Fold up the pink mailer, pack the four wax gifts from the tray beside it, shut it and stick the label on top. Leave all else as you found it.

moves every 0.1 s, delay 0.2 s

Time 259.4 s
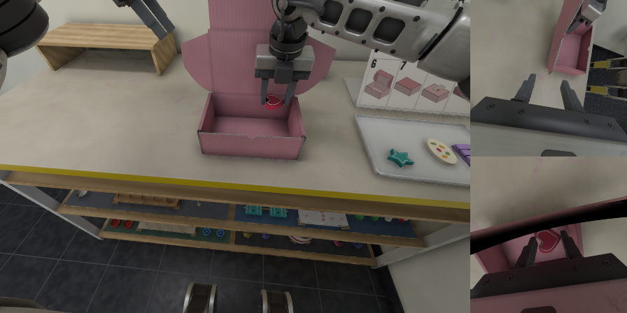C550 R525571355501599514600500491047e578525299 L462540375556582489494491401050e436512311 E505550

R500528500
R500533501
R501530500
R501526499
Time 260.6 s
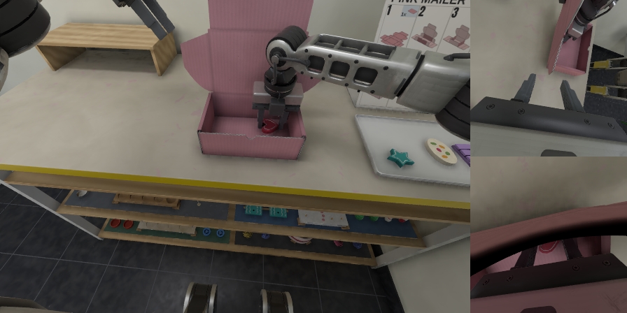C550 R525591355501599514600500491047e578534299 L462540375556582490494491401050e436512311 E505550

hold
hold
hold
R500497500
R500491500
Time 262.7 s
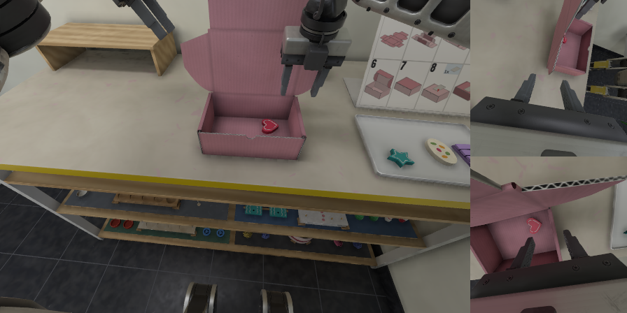C550 R538562349501599514600500491059e588521295 L462540375556582489494491401050e436512311 E505550

R543498483500499500500
R544501482
R543504482
R543506482499500500505
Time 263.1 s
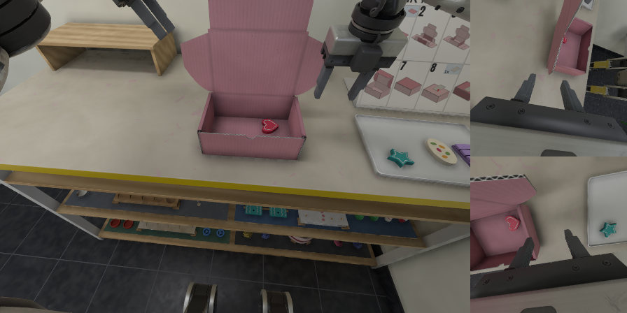C550 R559560341501599514600500492062e606522282 L462540375556582489494491401050e436512311 E505550

R543508482e526503468
R542510482 Le494501499
R540513484
R539516485500500499500
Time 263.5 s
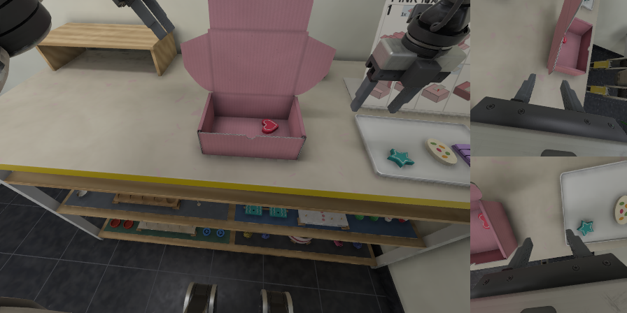C550 R577564333501599514600501492067e618524268 L462540375556582489494491401050e435512311 E505550

R536519485
R531521487
R525524489
R519525492
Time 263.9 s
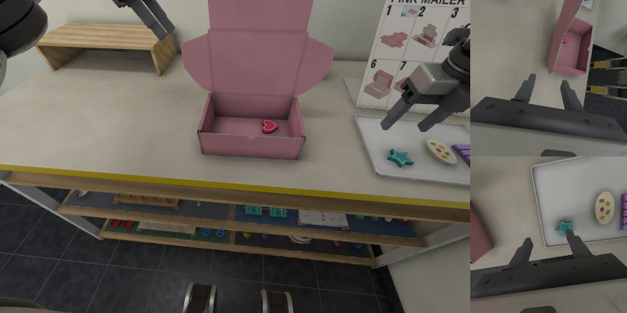C550 R593572327501599514600500492067e624528256 L462540375556582490494491401050e435512311 E505550

R513525495500499500500
R508525497500499500503
R504525499
R501525500500500500497
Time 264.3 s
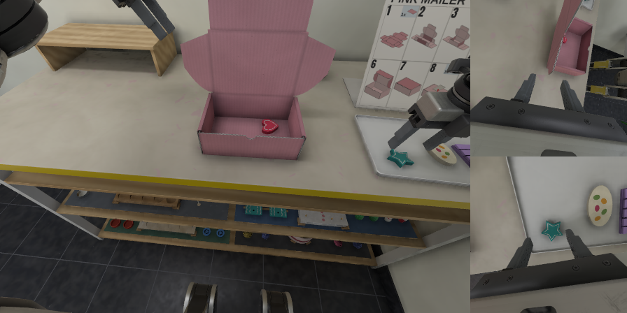C550 R599581325501599514600500493069e626530251 L462540375556582489494491401050e435512311 E505550

R500520500
R500514500500500500497
R499507500
hold
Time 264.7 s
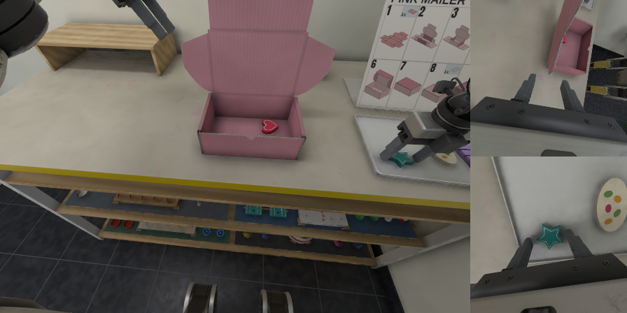C550 R599591324501599513600500493064e626532250 L462540375556582489494491401050e435512311 E505550

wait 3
R500501500500500500497
hold
R500501500500501500497
hold
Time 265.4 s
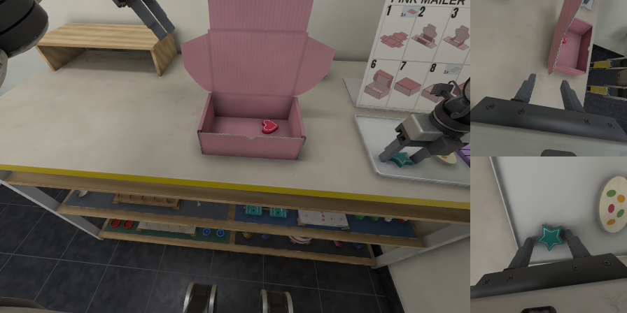C550 R599592324501599514600500493061e626533250 L462540375556582490494491401050e435512311 E505550

R500501500500500500497
hold
R500501500500500500497
hold
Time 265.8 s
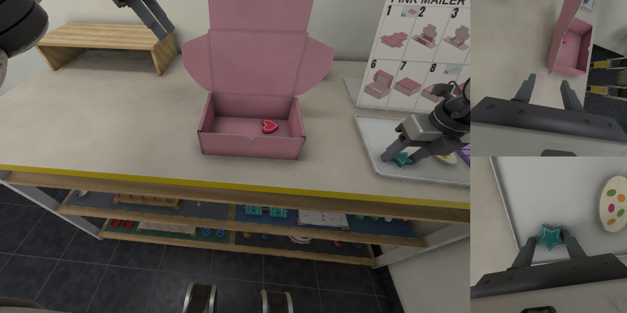C550 R599592324501599514600500493055e626533250 L462540375556582490494491401050e435512311 E505550

R500501500500500500497
hold
R500501500500500500497
hold
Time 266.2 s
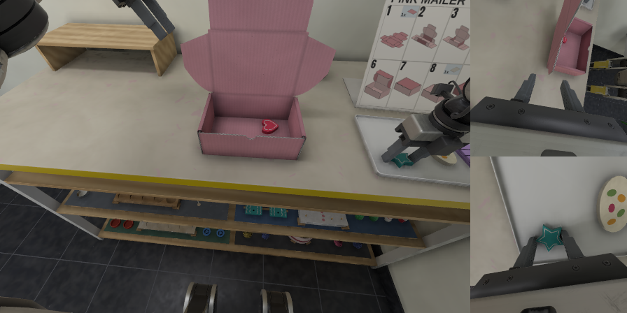C550 R599592324501599514600500493049e626533250 L462540375556582490494491401050e435512311 E505550

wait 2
R500494500
R500486500
R499478501
R498475501
R493473502
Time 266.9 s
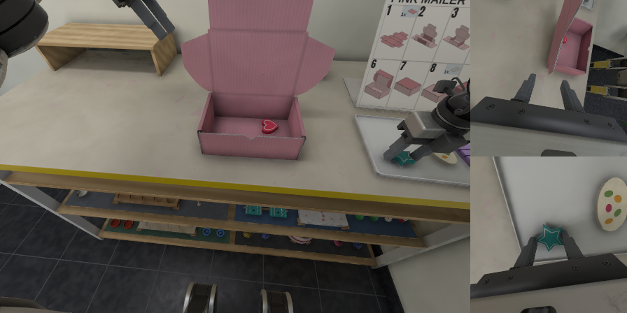C550 R599588324501599514600500493049e626532250 L462540375556582489494491401050e435512311 E505550

R488471502
R481470504
R474471506e492489519
R467474507
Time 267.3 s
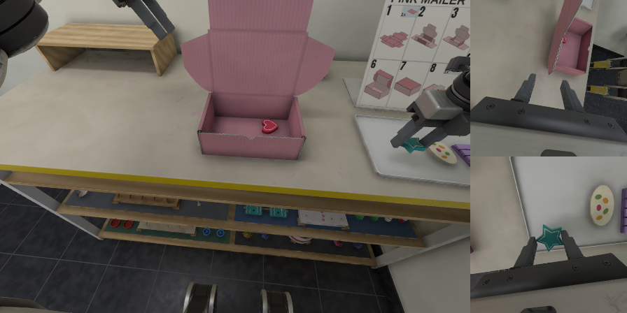C550 R596577325501599514600500493049e626530252 L462540375556582489494491401050e435512311 E505550

R463477507
R459482508500501500500
R456486509
R454490510
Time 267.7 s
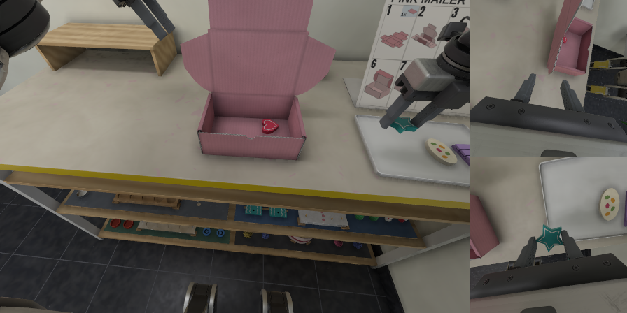C550 R581565328501599514600500493049e620525265 L462540375556582489494491401050e436512311 E505550

R454493510
R453496511e473491531
R452499511
R453502510500500500500
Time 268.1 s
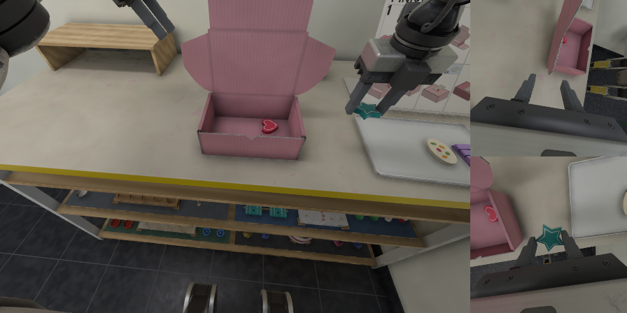C550 R561561332501599514600500492049e610522279 L462540375556582490494491401050e436512311 E505550

R455505510
R458507509
R461510507
R466513506
